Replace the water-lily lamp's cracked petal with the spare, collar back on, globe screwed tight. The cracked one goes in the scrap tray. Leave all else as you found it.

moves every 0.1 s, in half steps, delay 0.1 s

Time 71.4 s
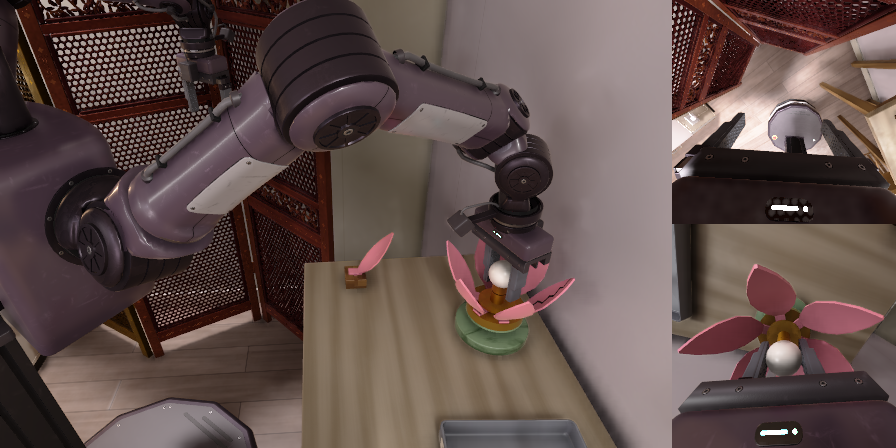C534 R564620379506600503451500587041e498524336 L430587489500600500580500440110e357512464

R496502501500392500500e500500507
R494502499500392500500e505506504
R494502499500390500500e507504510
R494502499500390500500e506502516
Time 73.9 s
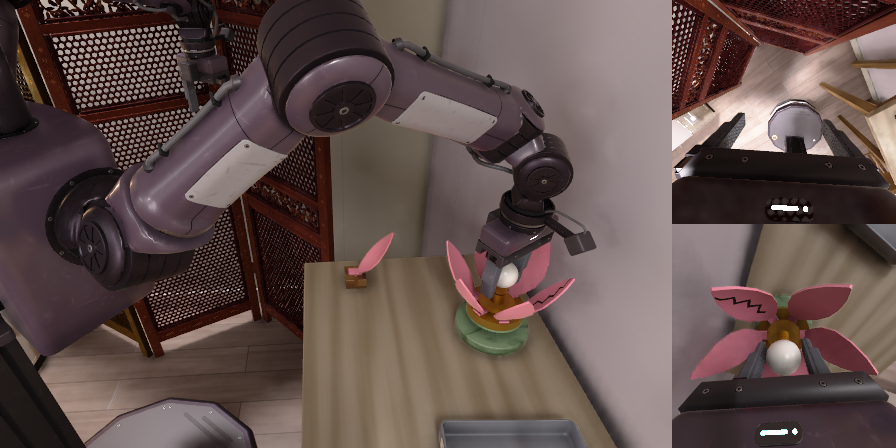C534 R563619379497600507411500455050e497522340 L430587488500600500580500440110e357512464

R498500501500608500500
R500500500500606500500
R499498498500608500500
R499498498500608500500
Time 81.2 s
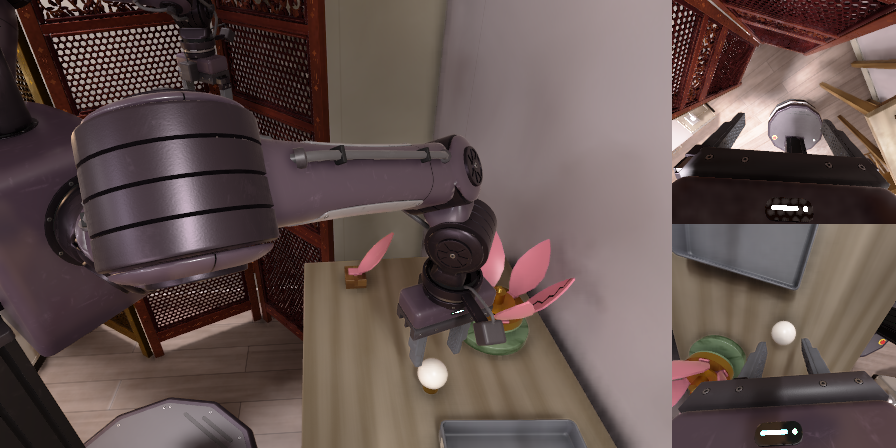C534 R533622351498600507406500466049e477527302 L430587488500600500580500440110e357512464

R529408526497494499500
R548430543496492501500
R563454559496490498500
R572478568496488498500
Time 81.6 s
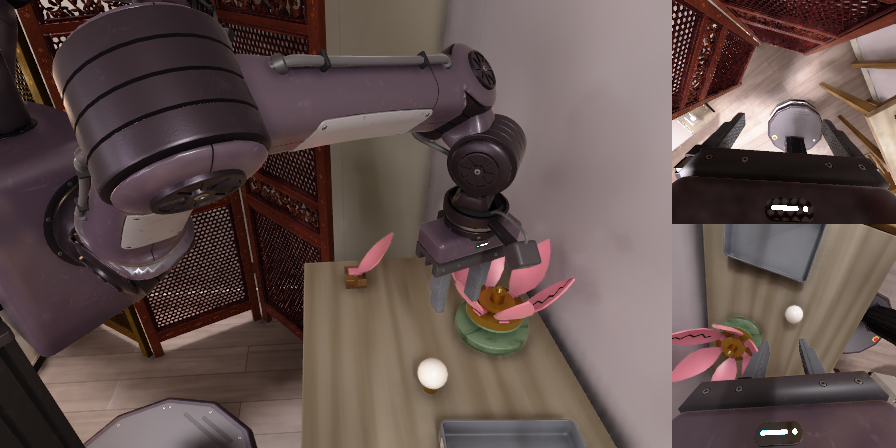C534 R539602357498600505407500463042e478519311 L430587488500600500580500440110e357512464

R573494569496488498497
R570506566496490498500
R563512559498490497497
R544520541498492497497
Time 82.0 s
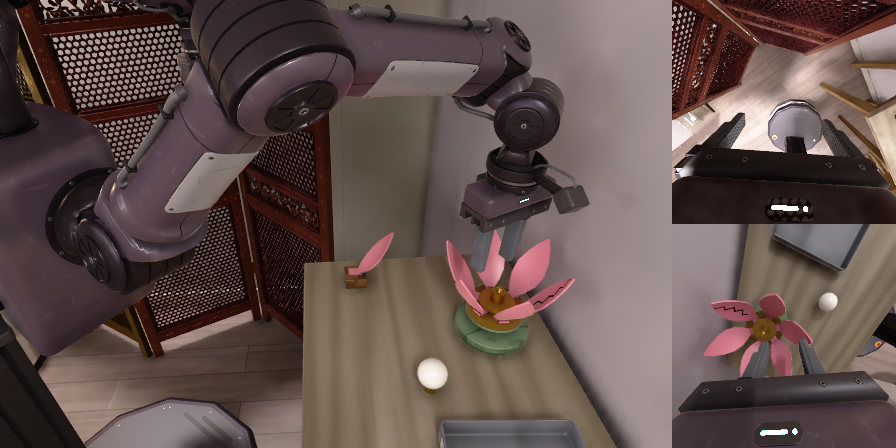C534 R556600373499600501411499455042e490517332 L430587489500600500580500440110e357512464

R526522521
R509512506
R500502500501500497500
hold
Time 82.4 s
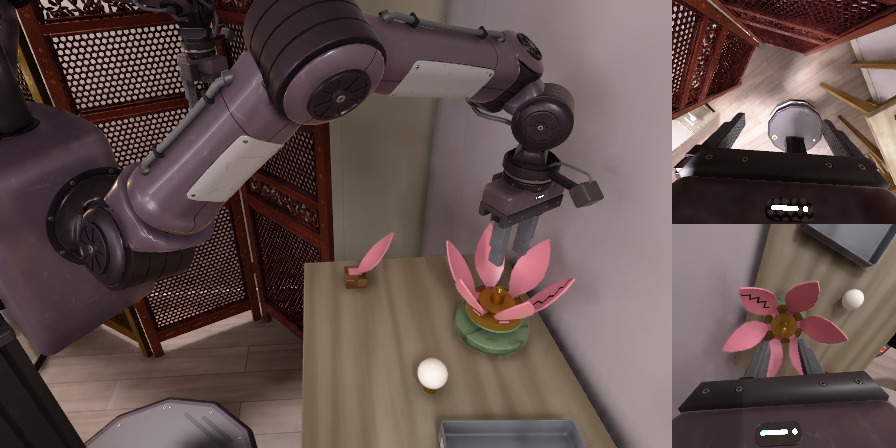C534 R563604379499600500412499452039e495519341 L430587489500600500580500440110e356512464

hold
hold
hold
R498498497
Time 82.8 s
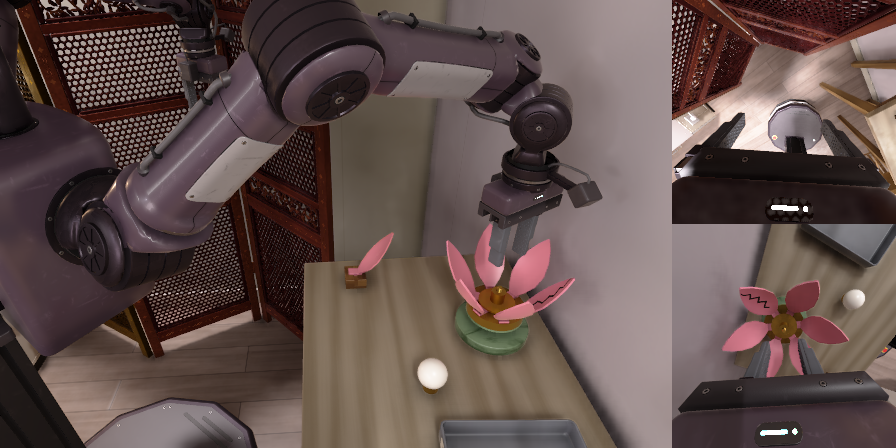C534 R563604379500600500413500451039e495519341 L430587489500600500580500440110e357512464

hold
hold
R497512499
R497530499
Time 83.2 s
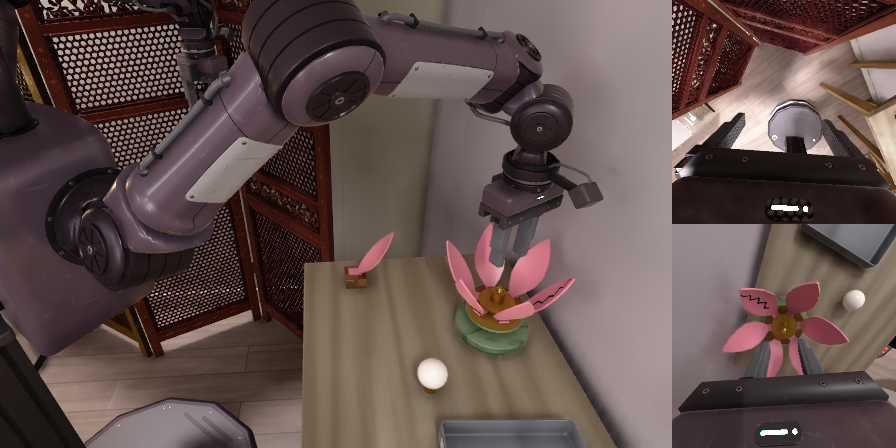C534 R563604379500600500413500452039e495519340 L430587488500600500580500440110e357512464

R497552499
R497566499
R497562499e526534492
R497550499
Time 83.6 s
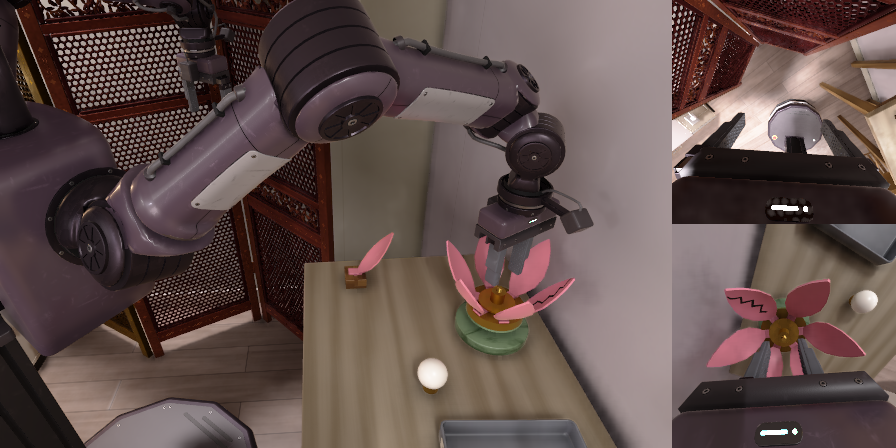C534 R563616379500600500413500452039e499524339 L430587488500600500580500440110e357512464

R496536501
R496524501
R497512499
hold
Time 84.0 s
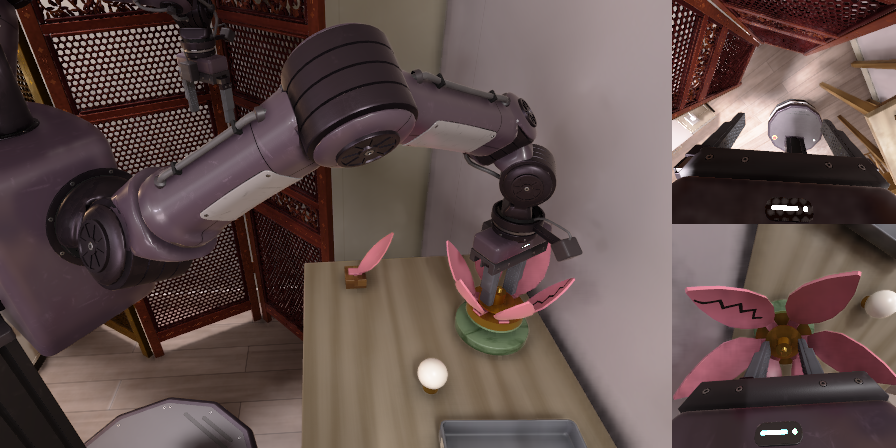C534 R563625379500600500413500452039e502528338 L430587488500600500580500440110e357512464

hold
R497498499500500500461
hold
hold
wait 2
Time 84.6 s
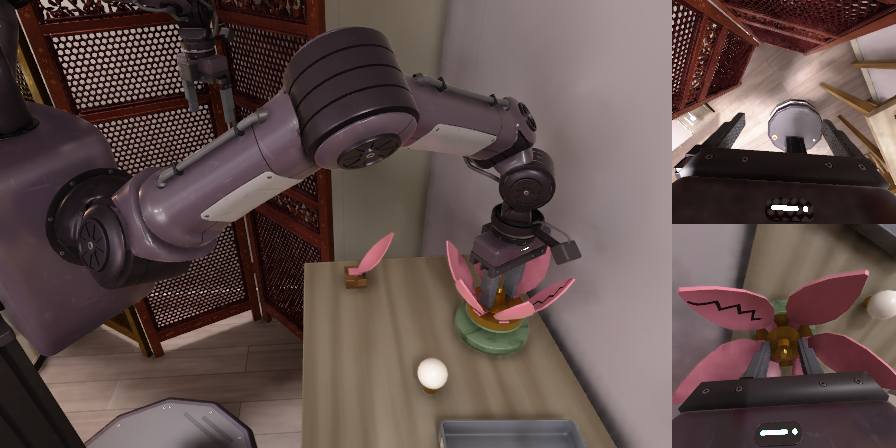C534 R563626379500600500413500452037e502529338 L430587488500600500580500440110e357512464

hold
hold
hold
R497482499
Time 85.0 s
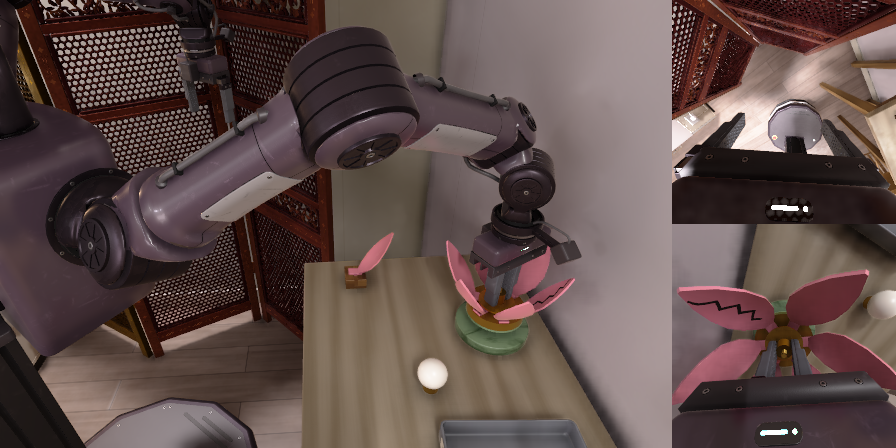C534 R563626379500600500413500452020e502529338 L430587488500600500580500440110e357512464

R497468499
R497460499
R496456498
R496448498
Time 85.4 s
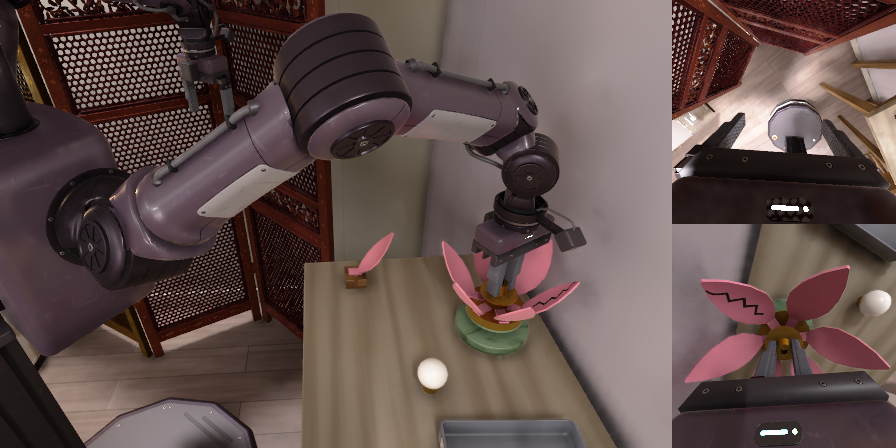C534 R563619379500600500413500451021e501526338 L430587488500600500580500440110e357512464

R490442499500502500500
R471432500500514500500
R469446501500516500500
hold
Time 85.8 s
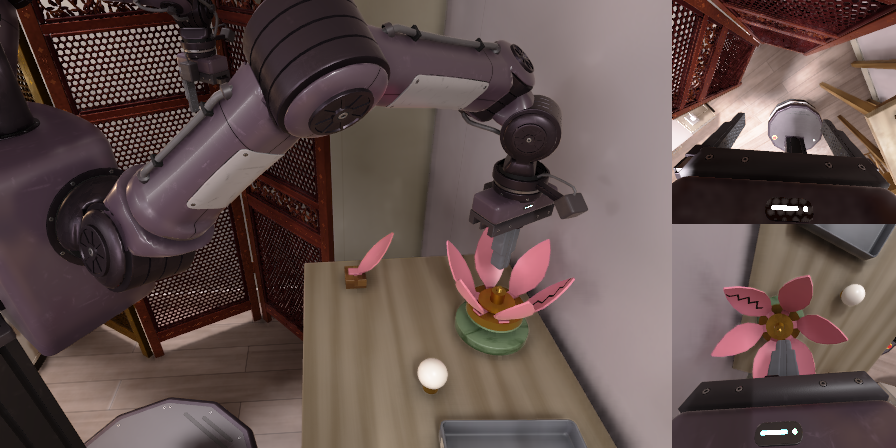C534 R560606379501600500410501457000e496521337 L430587489500600500580500440110e357512464

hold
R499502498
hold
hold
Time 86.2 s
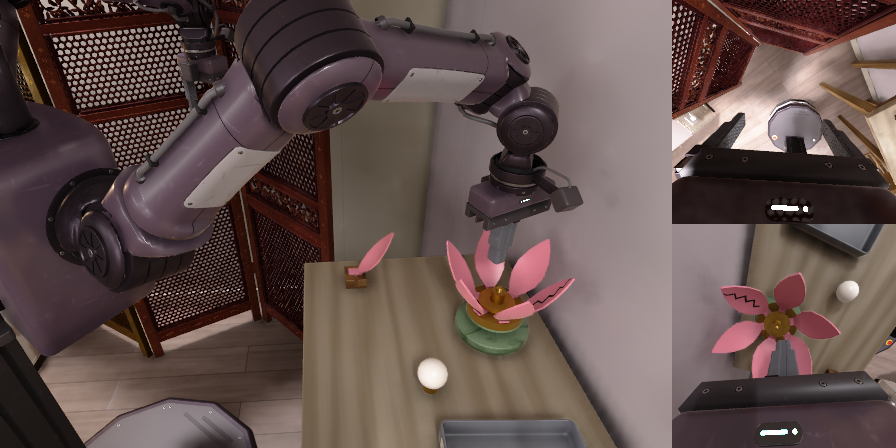C534 R559605379500600500409500458000e495520337 L430587489500600500580500440110e357512464

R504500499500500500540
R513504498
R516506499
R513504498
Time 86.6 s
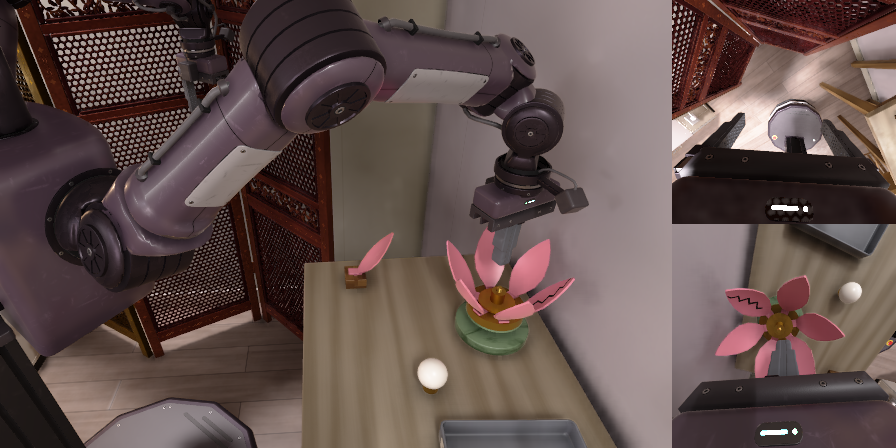C534 R561606379500600500409500458000e495520338 L430587488500600500580500440110e357512464

R507500500
hold
hold
hold
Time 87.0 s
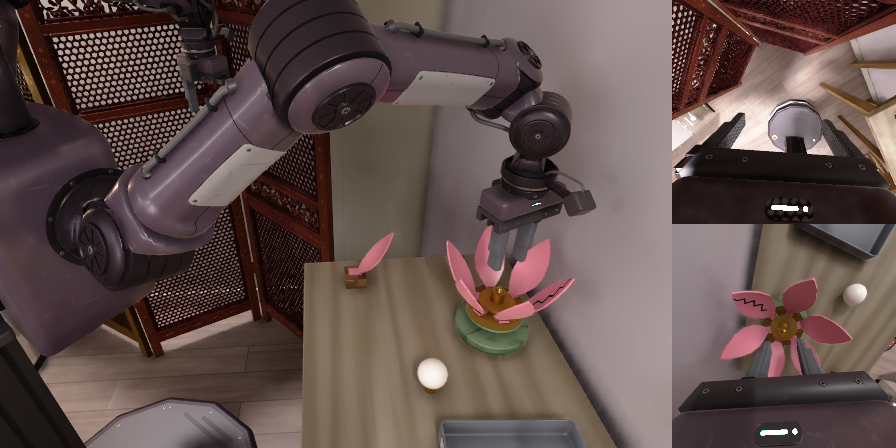C534 R563607379500600500409500458040e496521340 L430587488500600500580500440110e357512464

hold
hold
R497512499
R497528499
R497546499
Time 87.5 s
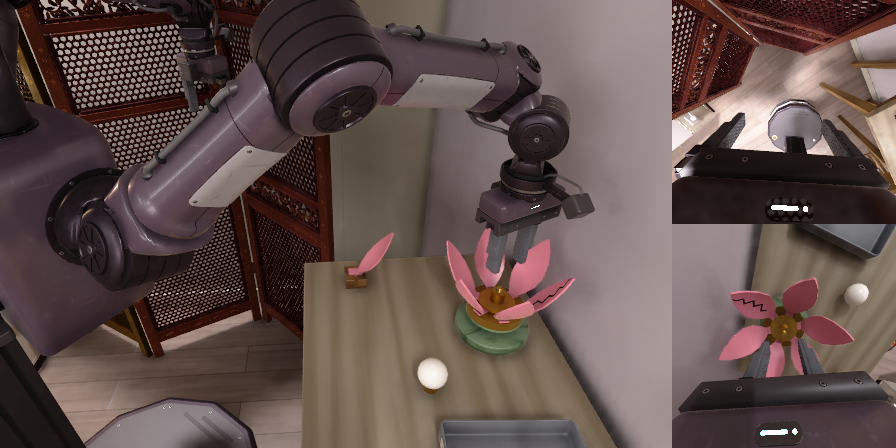C534 R563609379500600500409500458040e497521339 L430587488500600500580500440110e357512464

R499558498
R496556498
R497544499
R497532499
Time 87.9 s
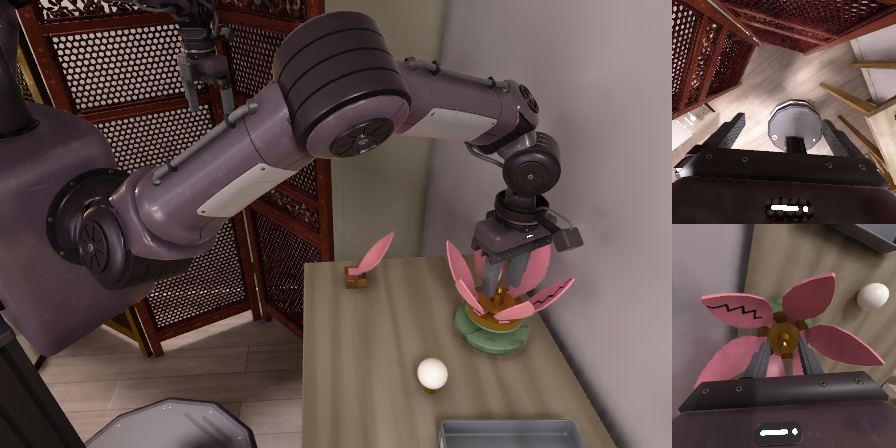C534 R563621379500600500409500458040e500526338 L430587488500600500580500440110e357512464

R496522501
R496510501
hold
hold
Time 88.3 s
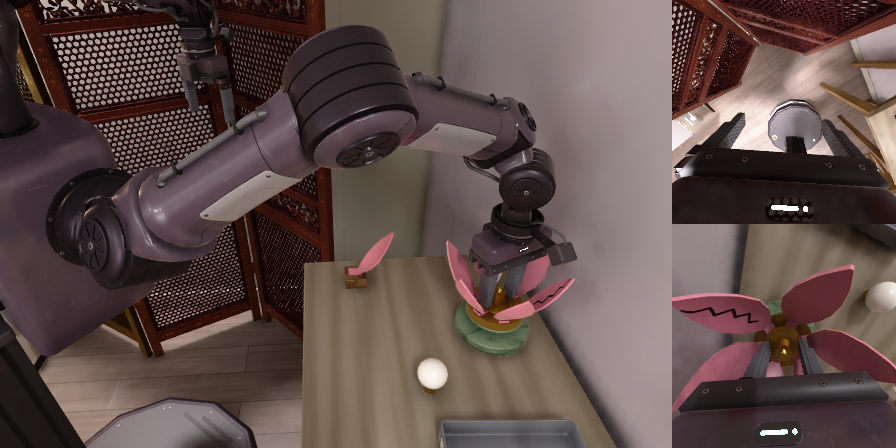C534 R563626379500600500409500458040e502528338 L430587488500600500580500440110e357512464

R497498499500500500460
hold
hold
hold
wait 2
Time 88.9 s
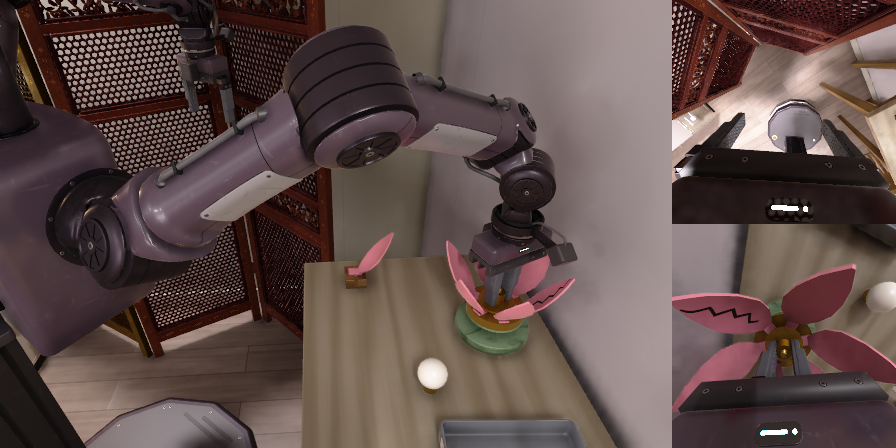C534 R563626379500600500409500458020e502528338 L430587488500600500580500440110e357512464

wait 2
R497482499
R497468499
R497460499
R496456498
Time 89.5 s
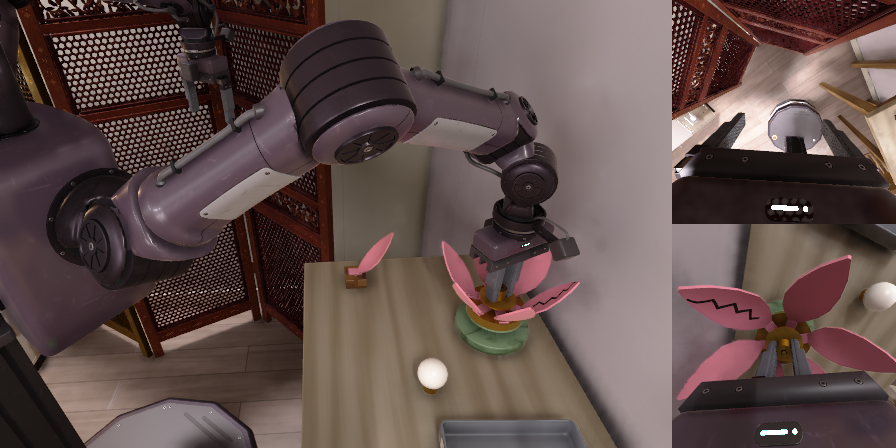C534 R563623379500600500409500458019e501527338 L430587488500600500580500440110e357512464

R496450498
R493440500500502500500
R472428502500514500500e477476494
R448424501500528500500
